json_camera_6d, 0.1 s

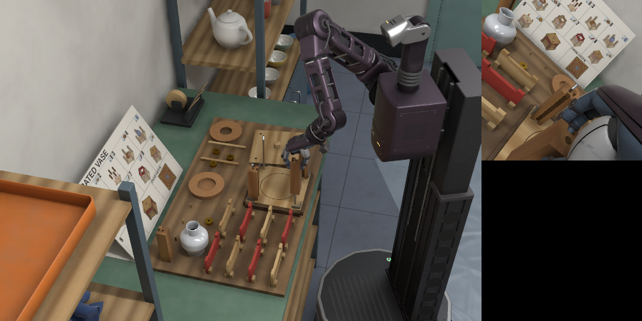R 167 14 1860, 4 76 65, -97 -14 22, 25, tips 13 21 104, 19 58 105, 5 58 105, -9 36 47, -18 35 42. Base. Camera 1468, -4 -74 -67
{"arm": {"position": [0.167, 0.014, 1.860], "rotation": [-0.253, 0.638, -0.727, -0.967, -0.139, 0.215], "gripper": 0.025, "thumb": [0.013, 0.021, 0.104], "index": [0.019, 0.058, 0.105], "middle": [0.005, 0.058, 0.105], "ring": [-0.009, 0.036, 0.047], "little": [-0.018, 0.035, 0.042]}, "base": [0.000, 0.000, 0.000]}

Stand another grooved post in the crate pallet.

{"arm": {"position": [0.167, 0.038, 1.882], "rotation": [-0.253, 0.637, -0.728, -0.967, -0.139, 0.214], "gripper": 0.010, "thumb": [0.015, 0.040, 0.098], "index": [0.019, 0.047, 0.102], "middle": [0.004, 0.048, 0.102], "ring": [-0.009, 0.035, 0.047], "little": [-0.018, 0.035, 0.042]}, "base": [0.000, 0.000, 0.000]}
